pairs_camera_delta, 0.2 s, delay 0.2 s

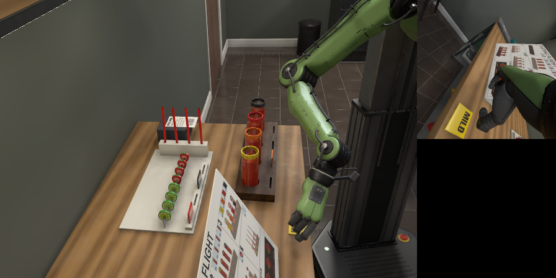R 232 235 993, -36 71 60, -27 54 -80, 33, tips 16 14 109, 16 80 110, 6 44 74, -10 40 66. Base. Camera 1644, -6 -84 -55

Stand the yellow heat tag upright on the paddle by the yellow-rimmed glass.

position x=-1 y=+0 z=+0 rotation rx=+0.0 ry=+0.0 rz=+0.1 grip=+1 thumb thumb_x=+0 thumb_y=+0 thumb_z=+0 index index_x=+0 index_y=+0 index_z=+0 middle middle_x=+0 middle_y=+0 middle_z=+0 ring ring_x=+0 ring_y=+0 ring_z=+0 | base forward=-70 left=-1 turn_left=+2.6
